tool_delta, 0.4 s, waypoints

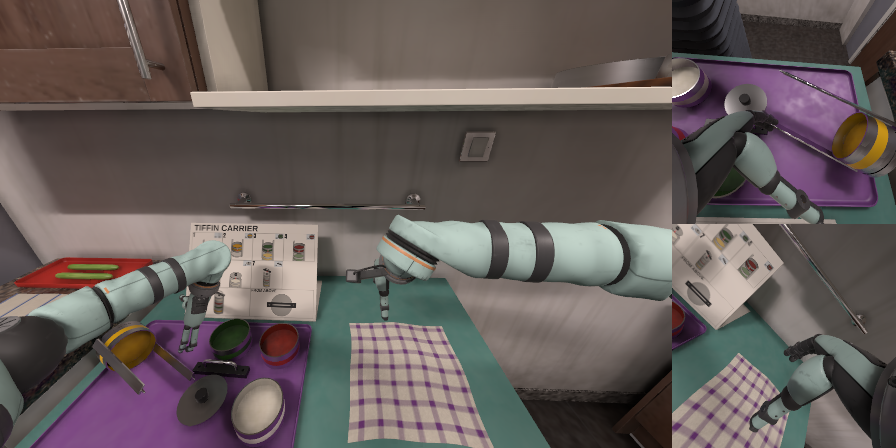R 91 332 352, 0 100 0, 4 0 100, 81, tips 13 -10 103, 18 89 104, 3 90 105. L -391 467 402, -70 67 25, -31 -59 74, 81, tips 13 24 96, 18 -102 96, 3 -102 97. Base. Camera 577, 0 43 90, 100 1 0

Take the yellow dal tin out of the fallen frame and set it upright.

R500500500 L530510525466518531500t500500500i500500499m500501500 B500500500
